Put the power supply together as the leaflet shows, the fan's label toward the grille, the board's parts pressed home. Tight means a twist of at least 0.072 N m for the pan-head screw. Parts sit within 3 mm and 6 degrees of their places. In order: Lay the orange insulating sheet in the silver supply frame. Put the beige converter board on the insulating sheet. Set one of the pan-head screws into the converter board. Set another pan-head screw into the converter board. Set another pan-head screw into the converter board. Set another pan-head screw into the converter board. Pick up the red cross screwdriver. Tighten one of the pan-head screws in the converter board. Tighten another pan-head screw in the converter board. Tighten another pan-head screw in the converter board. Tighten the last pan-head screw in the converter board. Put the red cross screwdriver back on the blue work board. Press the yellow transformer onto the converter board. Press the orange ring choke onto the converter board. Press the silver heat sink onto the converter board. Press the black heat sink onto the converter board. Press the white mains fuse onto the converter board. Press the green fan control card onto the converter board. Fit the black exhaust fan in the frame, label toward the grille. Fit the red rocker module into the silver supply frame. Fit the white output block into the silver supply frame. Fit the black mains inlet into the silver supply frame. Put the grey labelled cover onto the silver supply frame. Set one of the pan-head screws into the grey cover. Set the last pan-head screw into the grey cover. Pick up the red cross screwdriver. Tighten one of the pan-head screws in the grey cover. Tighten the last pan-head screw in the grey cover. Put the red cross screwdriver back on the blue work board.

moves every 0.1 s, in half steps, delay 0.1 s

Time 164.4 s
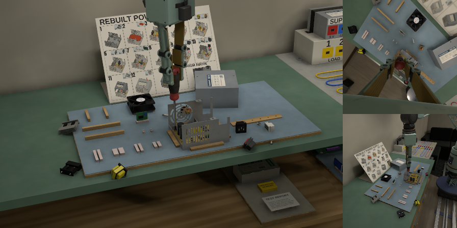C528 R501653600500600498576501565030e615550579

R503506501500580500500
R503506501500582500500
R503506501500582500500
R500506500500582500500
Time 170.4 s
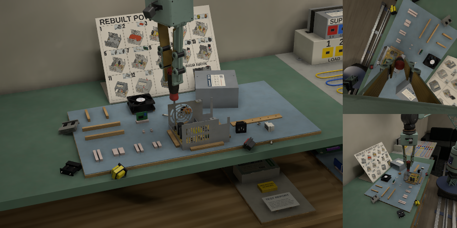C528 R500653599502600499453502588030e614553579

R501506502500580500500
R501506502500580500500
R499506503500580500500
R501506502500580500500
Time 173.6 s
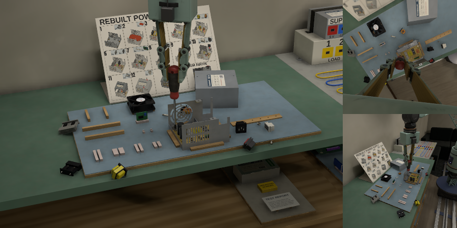C528 R502652600498600499599501486030e617547579

R498500501500422500500
R498500501500422500500
R498500501500420500500
R498500501500420500500
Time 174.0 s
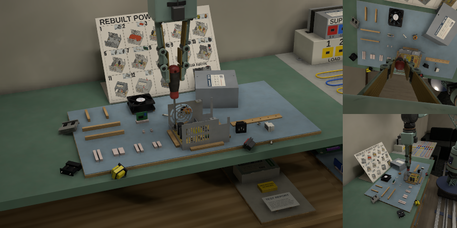C528 R501652600499600498589502545030e616548579

R498500501500422500500
R497500499500422500500
R497500499500422500500
R497500499500422500500
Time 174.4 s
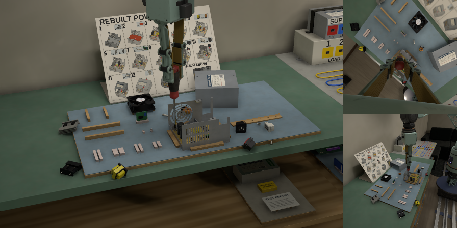C528 R501652600500600498548502588030e615550580

R499500498500420500500
R499498498500418500500
R499500498500420500500
R499500498500418500500
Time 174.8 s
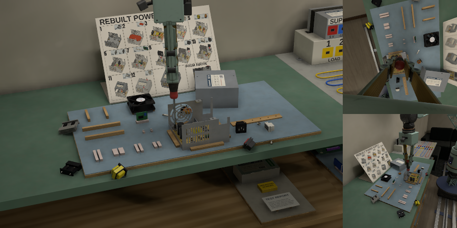C528 R500652599502600498488502599030e614552579

R498500497500418500500
R500500496500420500500
R501500497500420500500
R501500497501418502500
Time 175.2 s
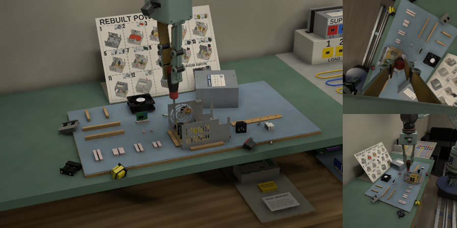C528 R500652599502600500432502573030e614552578

R501500497501418502500
R501500497500418500500
R502498499500418500500
R502498499500418500500
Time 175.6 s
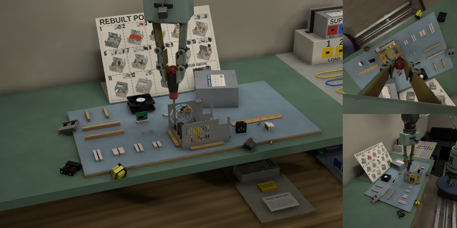C528 R501652598502600501402502518030e614551577

R503498498500424500500
R502508499500452500500
R500514500500482500500
R500512500
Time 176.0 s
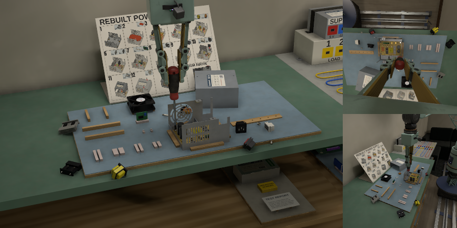C528 R501653598501600501402501480030e615550577

R500506500
hold
hold
R500506500500536500500
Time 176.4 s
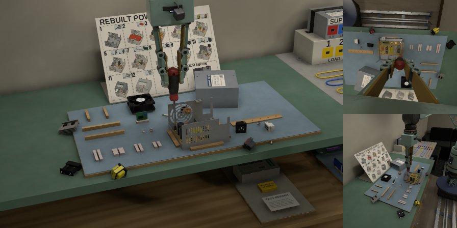C528 R501653598501600502402501480030e615550577

R498506501500570500500
R499506503500582500500
R499506503498584501500
R499506503500584500500
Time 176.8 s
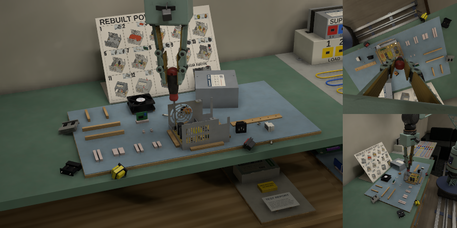C528 R501653599501600501407501537030e614551578

R498506501500568500500
R498506501500546500500
R500506500500532500500
R498506501500528500500
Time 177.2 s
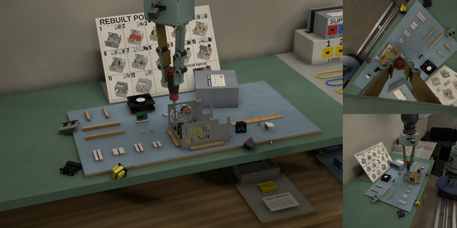C528 R501653599502600500428501569030e614552578

R500506500500528500500
R500506500500528500500
R500506500500528500500
R500506500500528500500
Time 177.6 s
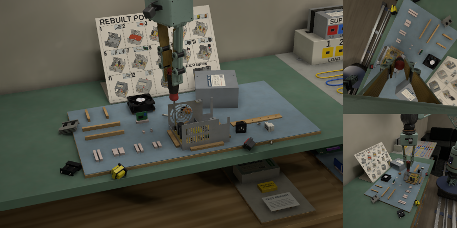C528 R500653599502600500443501582030e614552578

R500506500500540500500
R498506501500562500500
R499506503500578500500
R501506502500582500500
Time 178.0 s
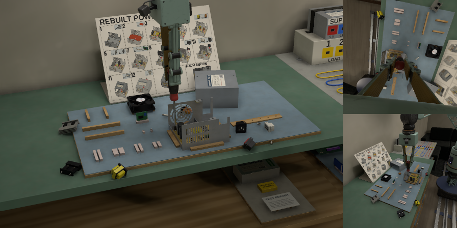C528 R500654599502600499483501599030e614553579

R501506502501582502500
R501506502500584500500
R501506502500582500500
R501506502500580500500
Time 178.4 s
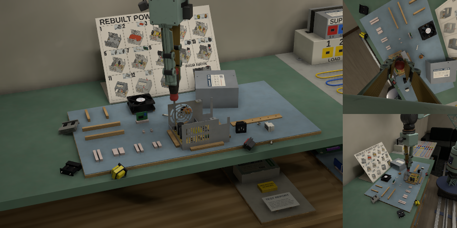C528 R501654600501600498543501590030e615551579

R501506502500582500500
R501506502500582500500
R503506501500580500500
R503506501500580500500
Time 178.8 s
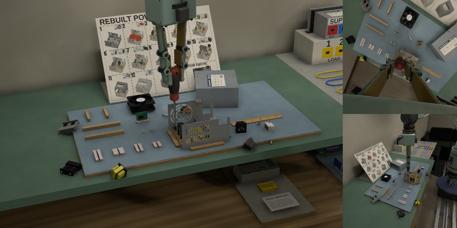C528 R501654600500600498587501550030e616549579

R501506502500582500500
R501506502500580500500
R503506501500580500500
R502506499500580500500
